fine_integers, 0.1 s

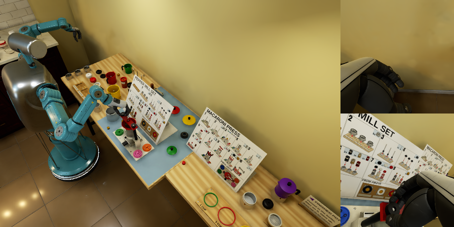R 373 -586 228, 0 -1 -100, 82 -57 0, 18, tips 13 29 124, 24 62 125, 6 63 125. L 539 477 206, 0 0 -100, -75 -66 -1, 33, tips 15 -23 124, 24 -71 125, 6 -71 125. Base. Camera 50 -1442 1199, 42 52 -75, 77 -63 0
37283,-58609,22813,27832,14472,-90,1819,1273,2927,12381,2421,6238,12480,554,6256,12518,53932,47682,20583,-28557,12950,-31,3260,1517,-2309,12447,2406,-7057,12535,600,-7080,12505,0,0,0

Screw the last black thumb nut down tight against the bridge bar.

37396,-58652,22905,27837,14494,-93,578,1321,2867,12385,2426,6245,12486,554,6263,12524,53940,47677,20576,-28559,12949,-28,3262,1508,-2312,12446,2326,-7035,12536,597,-7076,12503,-1,-15,-5
